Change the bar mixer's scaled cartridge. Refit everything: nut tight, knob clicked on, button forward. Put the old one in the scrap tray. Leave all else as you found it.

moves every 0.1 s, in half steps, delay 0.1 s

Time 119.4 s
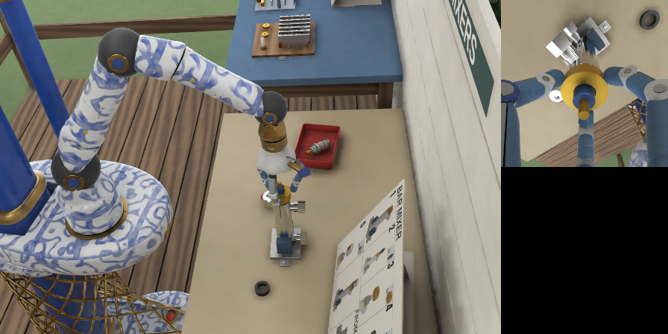C543 R487753500500600500403500476048t500468646i529514647m473518647e416648503

R480418459500502500500m498500500
R464440422i500501500m499499500
R454470395501502503500i499501500m499499500
R449496388499502502500t500499500
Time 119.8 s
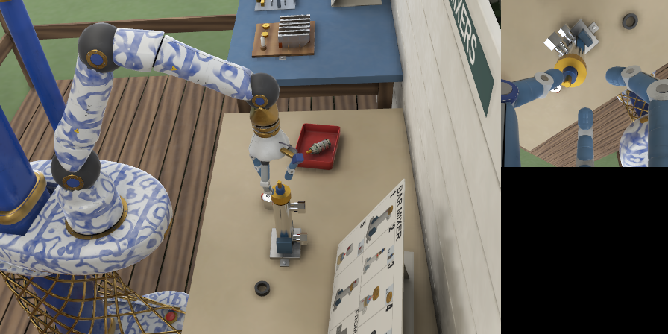C543 R483736492501600500403501477052t500467646i530516647m471518646e407643500

R451526392499502502500
R454552402
R469586429499502502500
R483610458
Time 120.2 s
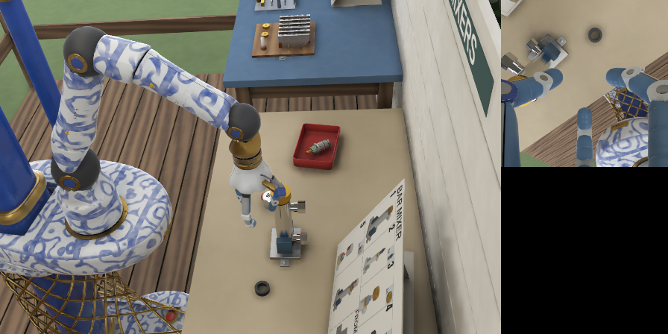C543 R473740471500600500402500478052t500466646i529517647m471517646e404642494

R494622483
R499624495498502499500
R501620503
R502608504
